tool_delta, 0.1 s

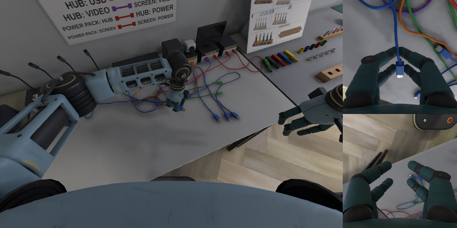R 368 381 172, 0 100 1, -100 0 0, 27, tips 18 -21 131, 19 21 131, -19 21 131, -19 -21 131. L 22 514 338, 0 100 0, 53 0 85, 0, tips 19 2 131, 19 -7 132, -19 -12 130, -19 13 130. Base. Head 0 60. Camera 570, 0 87 50, 100 0 0

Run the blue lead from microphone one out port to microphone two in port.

R500500500i500500500m500500500r500500500 L510496477500500479500t500468473i500546456m500543463r500457465 B500500500 E500499
